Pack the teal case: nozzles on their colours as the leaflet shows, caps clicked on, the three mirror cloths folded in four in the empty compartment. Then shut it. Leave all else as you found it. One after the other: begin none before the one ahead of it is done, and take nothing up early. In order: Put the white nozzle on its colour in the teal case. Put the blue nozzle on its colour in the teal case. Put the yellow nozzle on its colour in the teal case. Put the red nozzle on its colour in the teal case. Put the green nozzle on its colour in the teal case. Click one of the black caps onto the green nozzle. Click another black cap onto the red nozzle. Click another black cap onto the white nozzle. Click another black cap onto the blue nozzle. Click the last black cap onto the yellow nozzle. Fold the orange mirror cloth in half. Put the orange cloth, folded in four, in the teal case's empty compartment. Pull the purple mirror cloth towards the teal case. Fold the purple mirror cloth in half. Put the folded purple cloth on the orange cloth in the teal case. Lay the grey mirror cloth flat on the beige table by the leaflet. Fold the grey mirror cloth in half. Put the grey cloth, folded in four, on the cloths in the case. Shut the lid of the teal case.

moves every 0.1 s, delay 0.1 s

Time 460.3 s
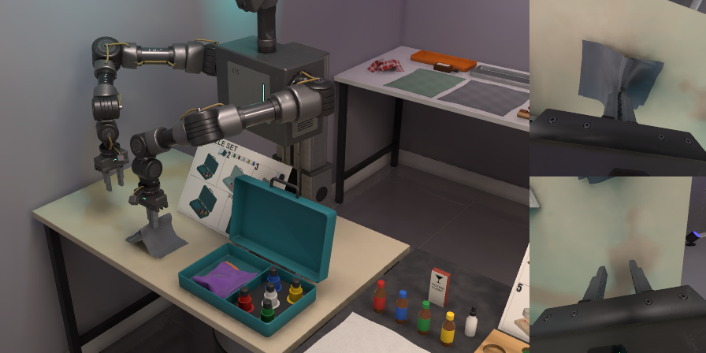C528 R363779759500600500433500426040e359676810 L402791713500600500424500565004e450693690

hold
hold
L501494500
L501487500
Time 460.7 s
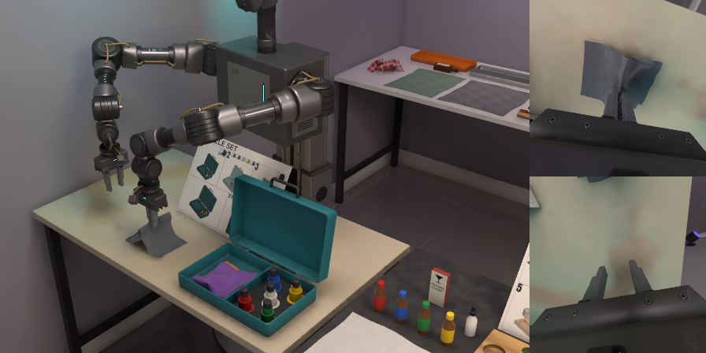C528 R363779759500600500433500426040e359676810 L401790713500600501424500565004e450692689

L501479499
L502475499500499500500
L503472498
L504470497499499500500
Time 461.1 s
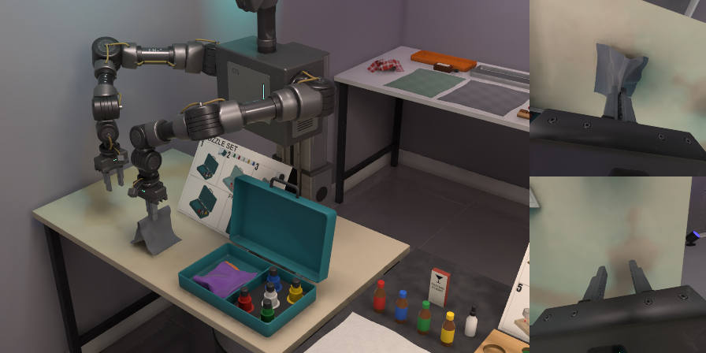C528 R363779759500600500433500426040e359676810 L402782713500600500424500565004e451687687

L508472494499498500500
L511475492500497500500
L512482491500494500500e510483487
L510489492500490500500e509486489
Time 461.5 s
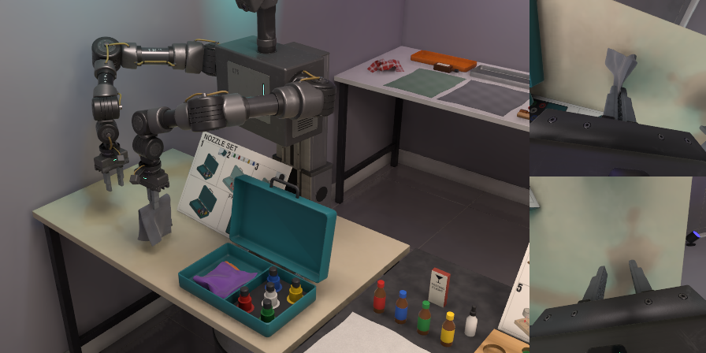C528 R363779759500600500433500426040e359676810 L405771711500600499422500563004e454679682

L510493492500488500500e508488491
L511493492500487499500e508490491
L514494490500487499500
L515494488501487500500
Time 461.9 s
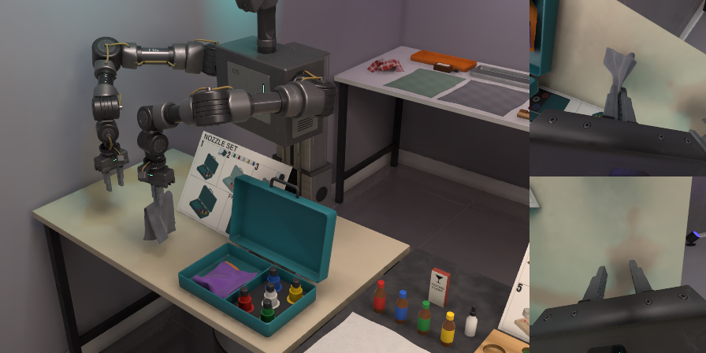C528 R363779759500600500433500426040e359676810 L410766707500600499412500547004e459673677

L517494487500487500500
L517494487500487500500e514492485
L517493487500487500500e514485488
L517493488500487500500
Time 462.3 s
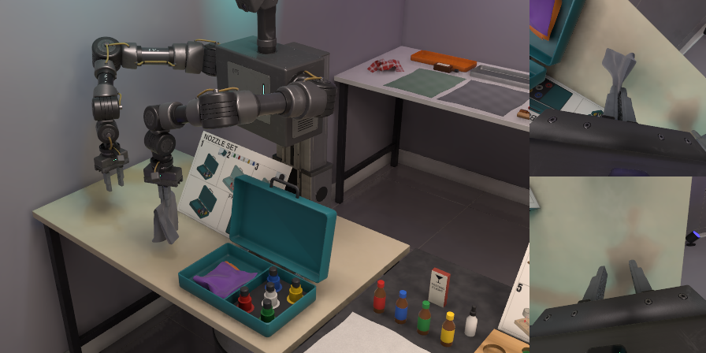C528 R363779759500600500433500426040e359676810 L416764701500600499405500531004e463671671

L517494488500488499500
L517494487500488499500
L517495487500487500500
L518495487500487500500
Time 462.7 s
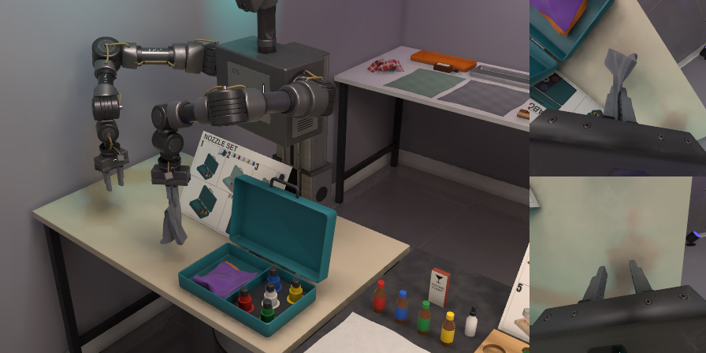C528 R363779759500600500433500426040e359676810 L423761696500600499401500513004e470668665

L518496488500487500500
L519496488500487500500
L520497487500487500500e518497487
L520497486500488500500e519490489
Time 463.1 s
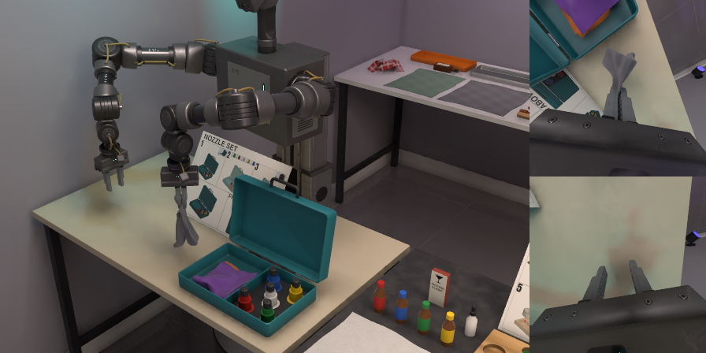C528 R363779759500600500433500426040e359676810 L431760690500600499400500493004e477668658

L521498486500488500500e518489491
L521499488501487499500e519492490
L521499488501487499500
L521500488500487500500
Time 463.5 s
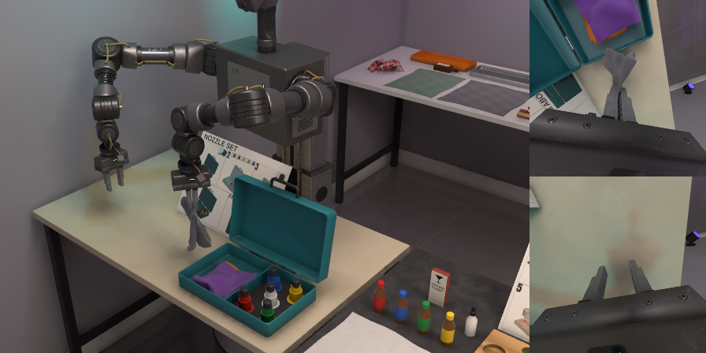C528 R363779759500600500433500426040e359676810 L439759684500600500403500474004e485664653

L522500487500487500500
L521500487500487500500
L520500488500488500500
L520500489500488499500
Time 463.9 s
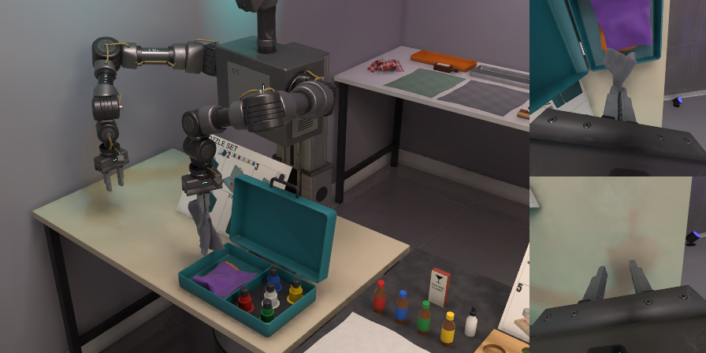C528 R363779759500600500433500426040e359676810 L449759678500600500411500454004e497665647

L517500490500487499500
L515501491500487500500
L517502491500489500500
L521504489500492500500e521501493
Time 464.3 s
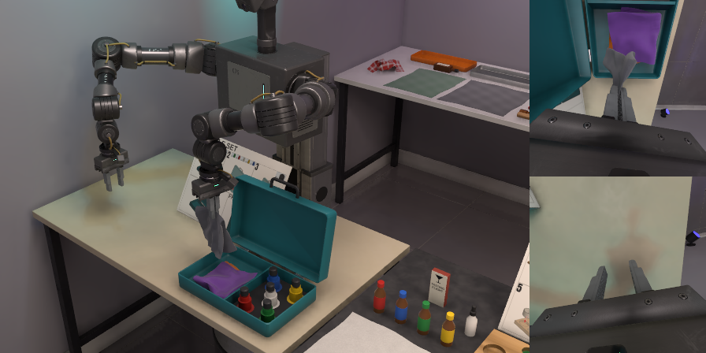C528 R363779759500600500433500426040e359676810 L456759674500600500420500440004e503666644

L525507488500493500500
L526508488500494500500
L524509489500494500500
L519508491500494500500
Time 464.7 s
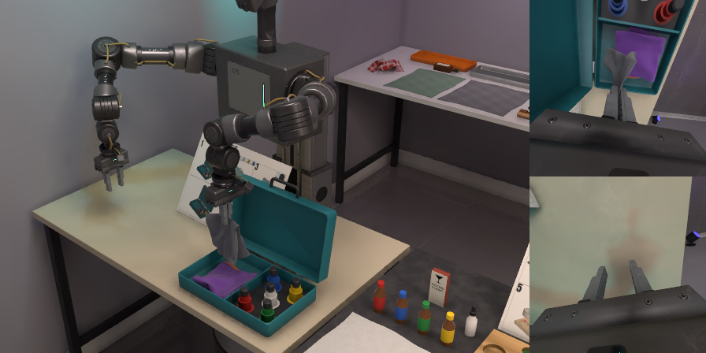C528 R363779759500600500433500426040e359676810 L465762668500600500427500431004e513667640

L514507493500496499500
L510505496500497499500
L505502498
hold
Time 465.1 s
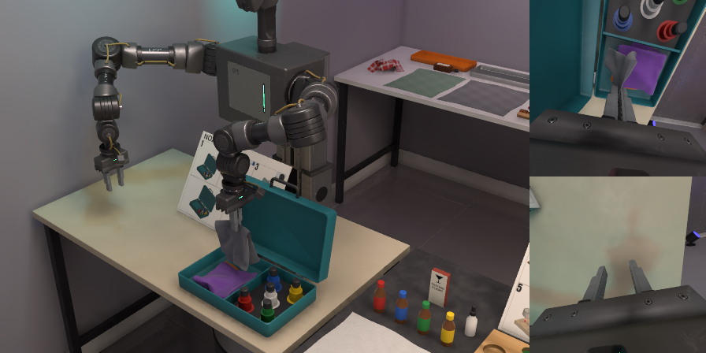C528 R363779759500600500433500426040e359676810 L472765665501600500432501427004e519670638

hold
hold
hold
hold
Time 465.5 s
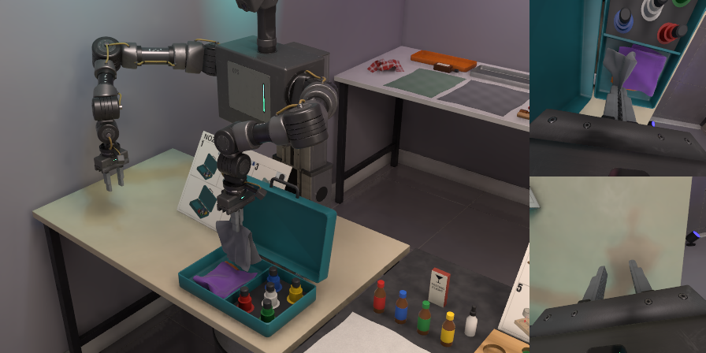C528 R363779759500600500433500426040e359676810 L472765665501600500432501426004e520670638

hold
hold
hold
hold
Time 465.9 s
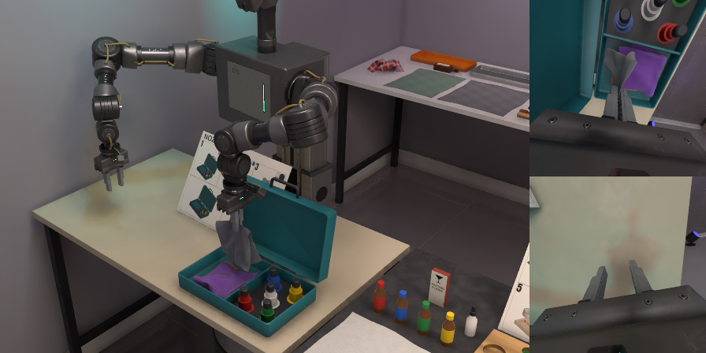C528 R363779759500600500433500426040e359676810 L472765665501600500432500426004e520670638

hold
hold
hold
hold
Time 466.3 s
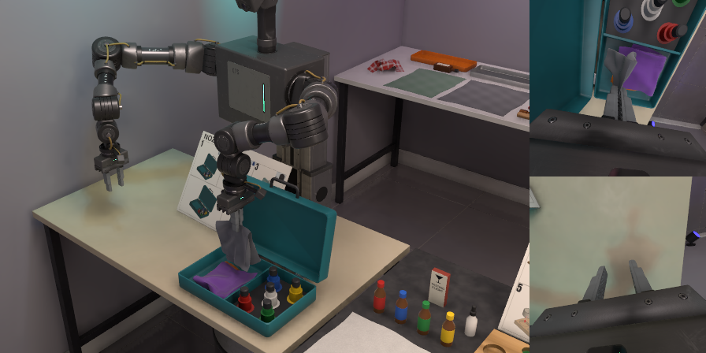C528 R363779759500600500433500426040e359676810 L472765665501600500432500426004e520670638

hold
L501501500501500499500
L501503501503500498500
L500504501505500496500
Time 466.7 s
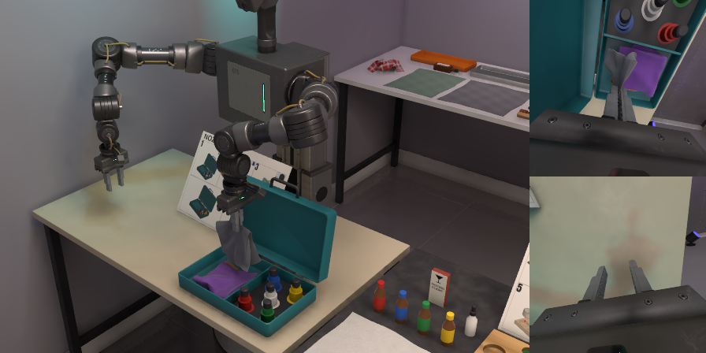C528 R363779759500600500433500426040e359676810 L472765665502600501432502426004e520670638

L500504501507500494500
L500505501508500494500
L500506501508500494500
L500506501508500493500
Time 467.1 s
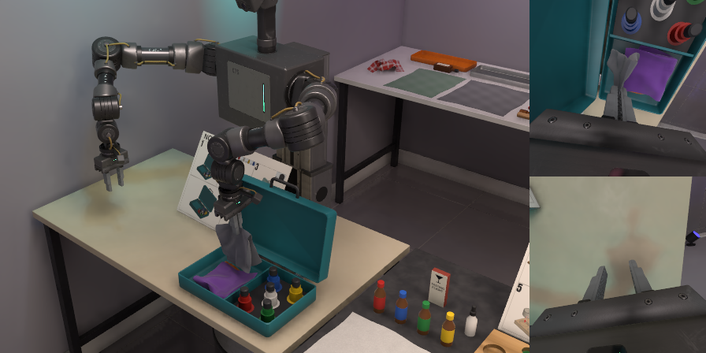C528 R363779759500600500433500426040e359676810 L472767665510599511433515427004e517672638

L500505499507500493500
L497506496506500494500
L494508493506500495500
L491509490504500496500e482503504
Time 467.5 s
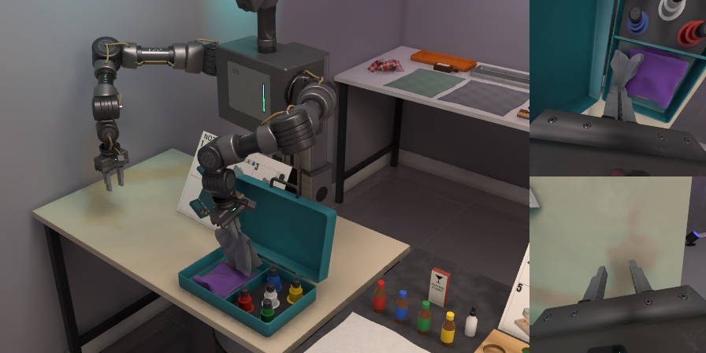C528 R363779759500600500433500426040e359676810 L471770664520596521435529429004e512675639

L490509488503500498500
L489510487501500499500
L490512488501499499500
L490513488
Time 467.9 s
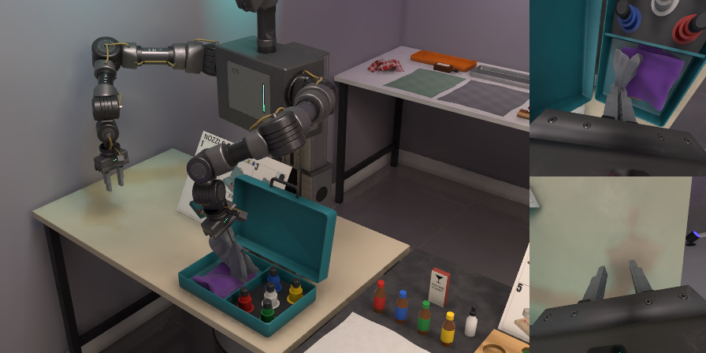C528 R363779759500600500433500426040e359676810 L467774659523594525436534431004e505677641

L491514489
L491515490
L492515490
L492516491
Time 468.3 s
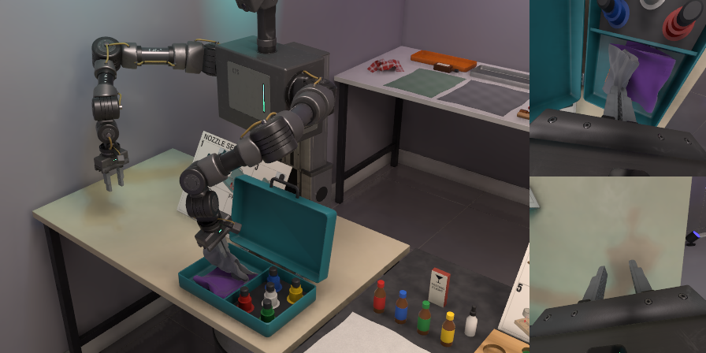C528 R363779759500600500433500426040e359676810 L463781655523594526437535431004e499681643

L492517491
L492517491
L493516491
L493516491
